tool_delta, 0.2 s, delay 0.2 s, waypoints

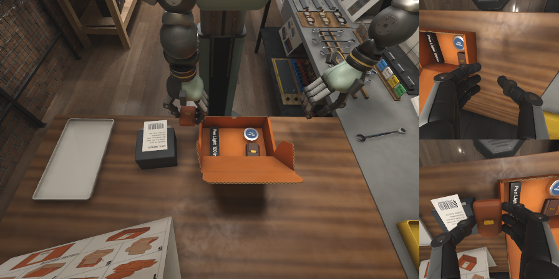R -57 459 365, -1 100 -1, 100 1 -1, 43, tips 0 -31 145, 23 29 146, 0 29 147, -23 29 147. L 314 437 366, -25 96 -14, 97 24 -3, 29, tips 0 24 145, 23 -23 146, 0 -23 146, -23 -23 147. Base. Camera 612, 1 86 52, 100 -2 0

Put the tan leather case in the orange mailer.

R486624514499500506486t500513496i500493499m500493499r500493498 L500500500500500500501t500500500i500500500m500500500r500501500 B500500500
